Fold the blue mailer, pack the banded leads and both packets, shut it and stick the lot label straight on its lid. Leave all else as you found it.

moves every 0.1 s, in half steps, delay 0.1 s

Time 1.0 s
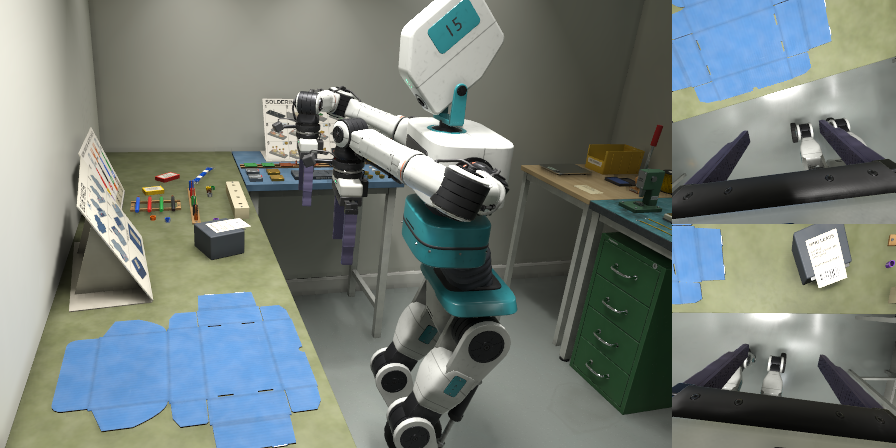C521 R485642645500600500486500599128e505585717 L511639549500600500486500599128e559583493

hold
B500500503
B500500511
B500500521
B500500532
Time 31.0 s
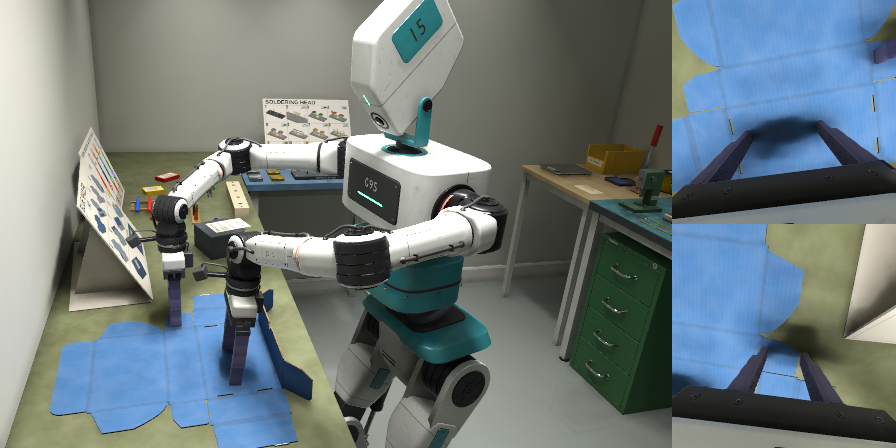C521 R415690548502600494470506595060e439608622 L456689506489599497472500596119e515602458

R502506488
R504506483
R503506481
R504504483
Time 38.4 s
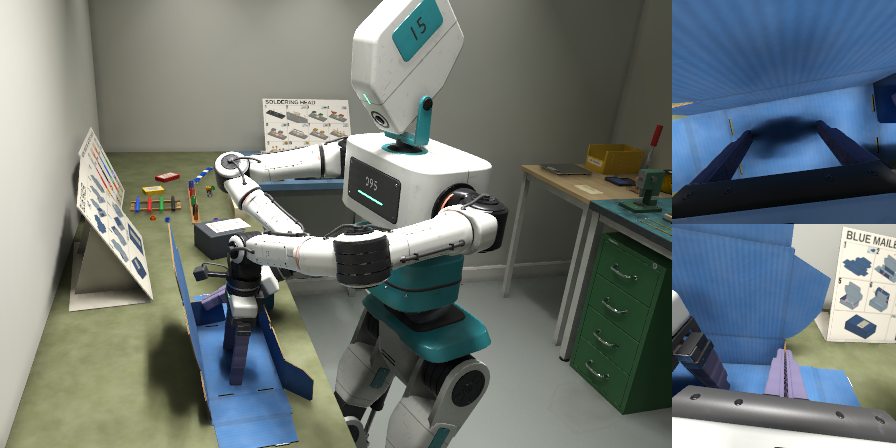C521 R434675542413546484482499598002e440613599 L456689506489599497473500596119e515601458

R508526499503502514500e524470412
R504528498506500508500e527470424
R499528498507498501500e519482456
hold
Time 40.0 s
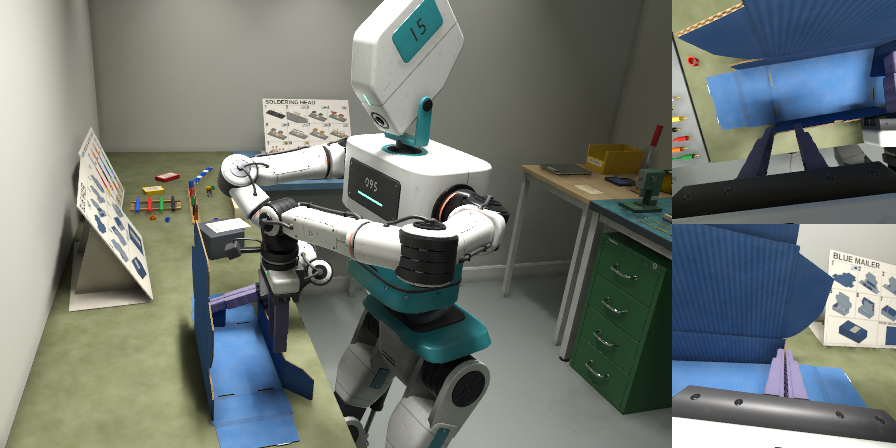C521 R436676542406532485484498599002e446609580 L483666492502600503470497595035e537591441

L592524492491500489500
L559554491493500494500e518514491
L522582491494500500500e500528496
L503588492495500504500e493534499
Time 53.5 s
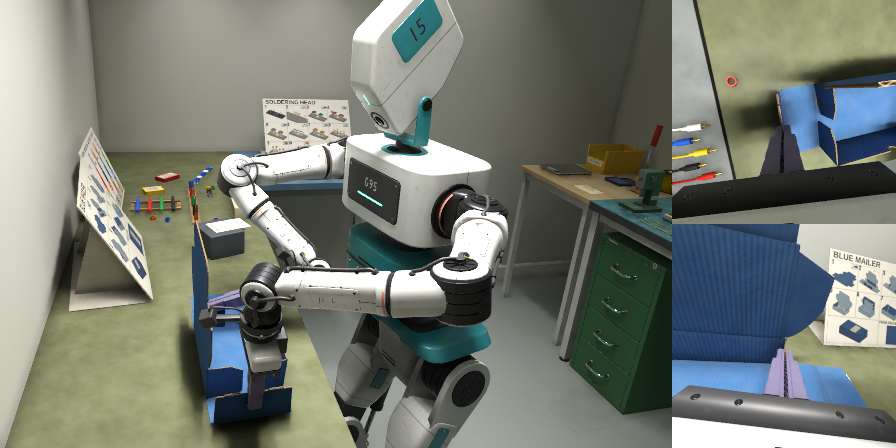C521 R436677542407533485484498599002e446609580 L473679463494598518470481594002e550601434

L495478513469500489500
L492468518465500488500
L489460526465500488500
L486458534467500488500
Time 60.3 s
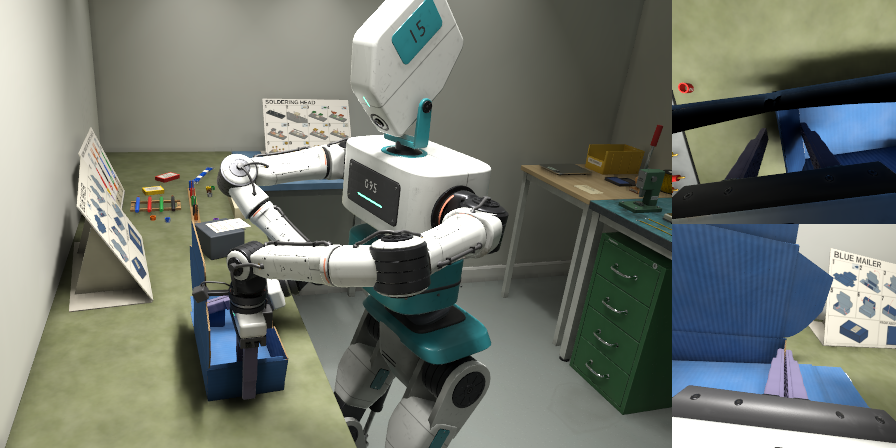C521 R436677542407533485484498599002e446609580 L467685483499600500469500595060e529598446

hold
L501504493499500498460
L504502490499500498472
hold
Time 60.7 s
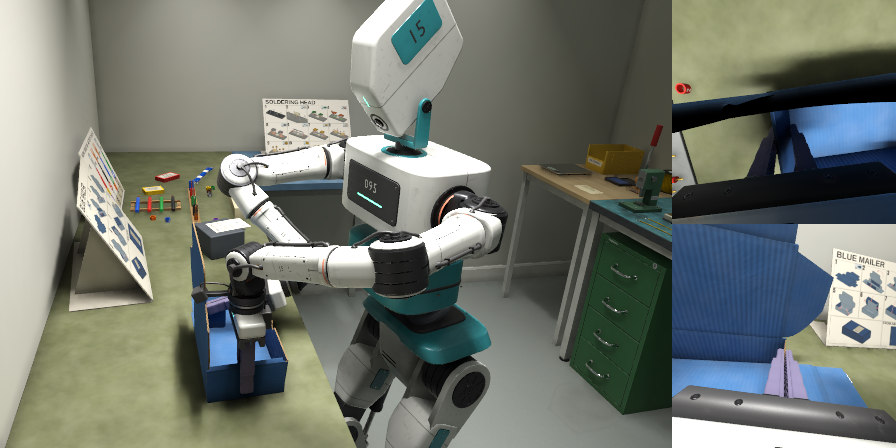C521 R436677541407533484482498598002e446609580 L466686484499600501469499595023e528598446

hold
hold
hold
hold
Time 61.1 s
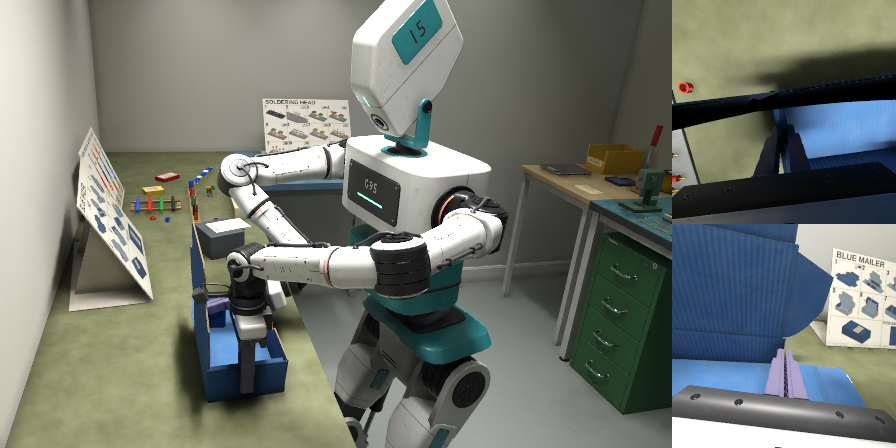C521 R436677541407533484482498598002e446609580 L467686483500600500469500595013e529598445

L497498503
L497496503
hold
hold
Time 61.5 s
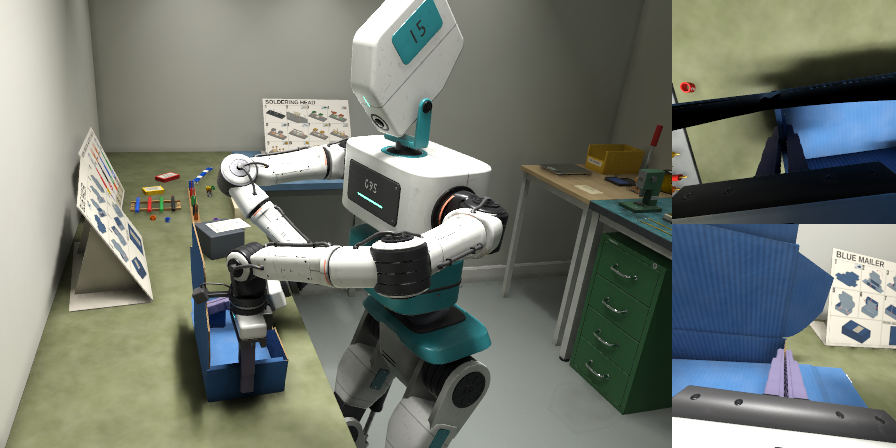C521 R436677541407533484482498598002e446609580 L467685483500600500469500595009e529598445

hold
hold
L496502506502500499505
L496504506
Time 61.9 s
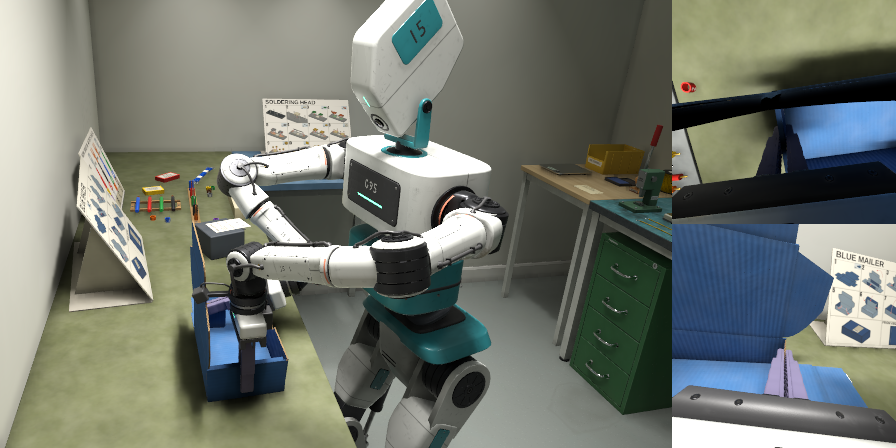C521 R436677541407533484482498598002e446609580 L467685483500600499469501595009e529598445

L496508506
L498510505
L498514505
L498516505
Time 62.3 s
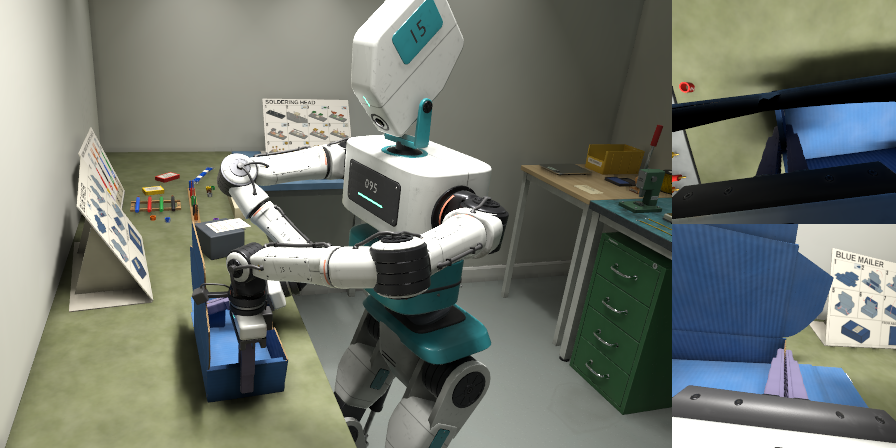C521 R436677541407533484483498598002e446609580 L467686483500600500469500595009e528598446

L498518505
hold
hold
hold
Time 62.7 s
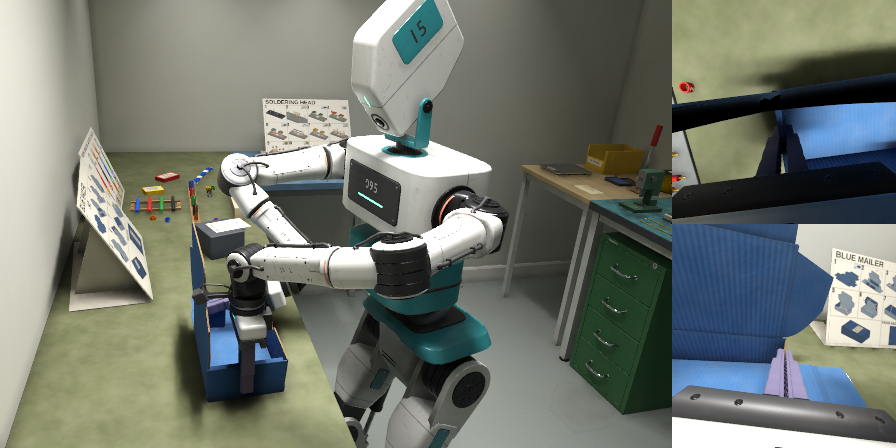C521 R436677541407533484482498598002e446609580 L467686483500600500469500595009e528598446

L498516505502500499540
L498516505502500499540
L498516505502502499540
L498516505502502499540
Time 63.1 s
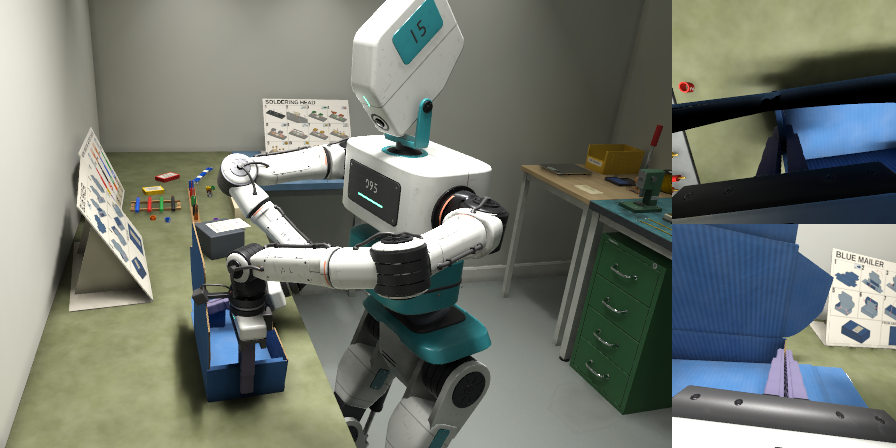C521 R436677541407533484482498598002e446609580 L467686483500600500469500595014e528598446

L497506499500500500540
L497500499500500500523
hold
hold
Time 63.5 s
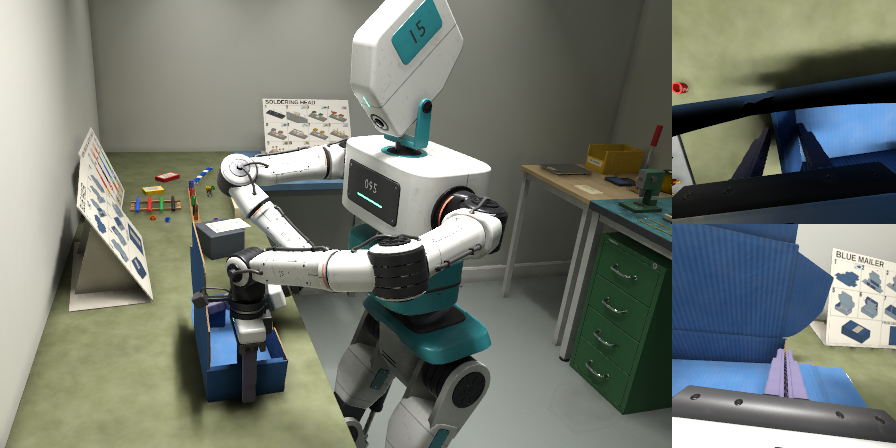C521 R436677541407533484482498598002e446609580 L467688483500600500470500595049e528599446

hold
hold
L499494498498504501500
L499484498496510500500
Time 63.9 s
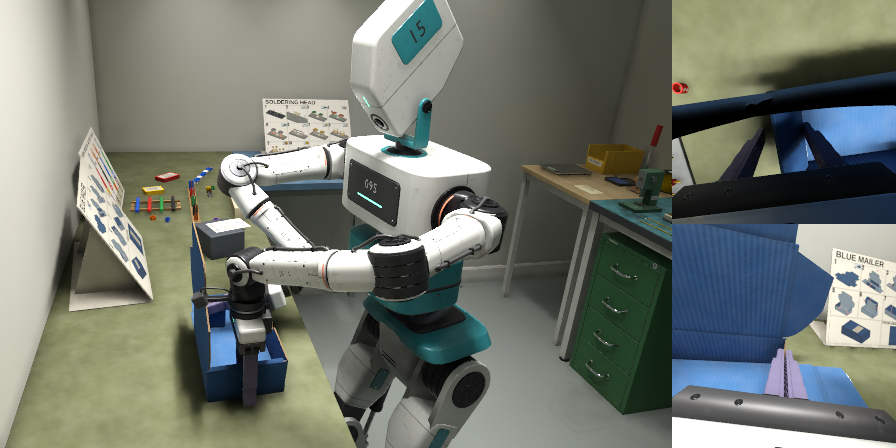C521 R436677541407533484482498598002e446609580 L467688483500600500470500595070e528599446

L499478498493516499500
L499476498492518497500
L499480498492520497500
L497484499488522498500
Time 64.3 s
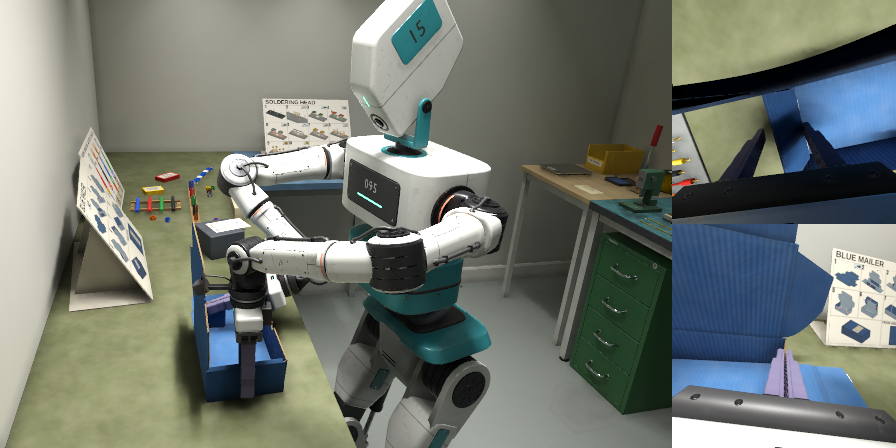C521 R436677541407533484482498598002e446609580 L467683483500600495481505598070e527597447

L498488501487522499500e485480515
L496490502487522499500e486480514
L496490502487524499500e486484514
L496490502486524497500
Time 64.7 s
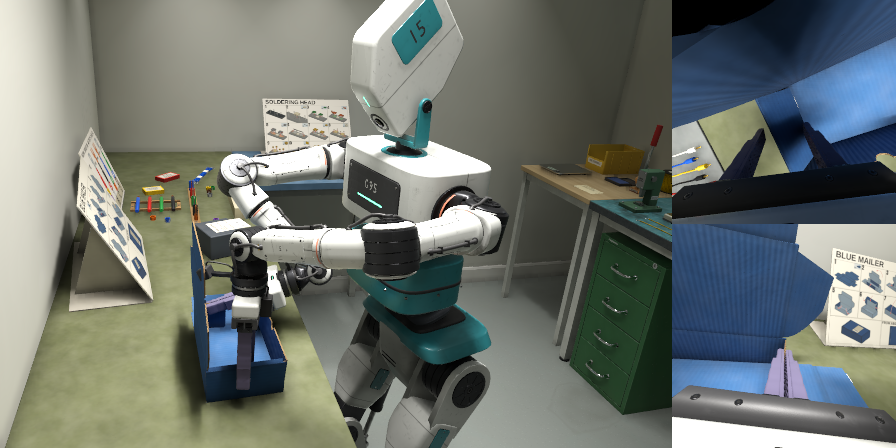C521 R436677541407533484482498598002e446609580 L466680483499599486499514599070e525593449

L496492500485522500500
L496494502486520502500
L497494503486520502500
L497494503486522502500
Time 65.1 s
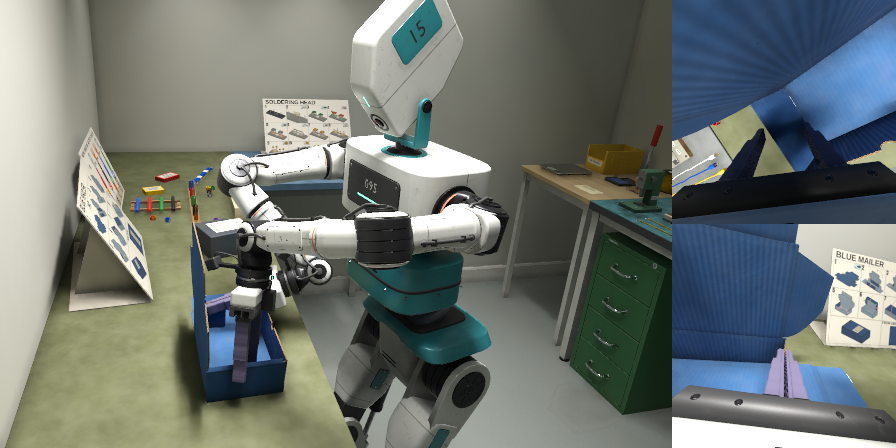C521 R436677541407533484482498598002e446609580 L466678484495597475515525596070e522590452

L496494502486522502500
L496496502486520502500
L496496502484522504500
L497494503483524505500
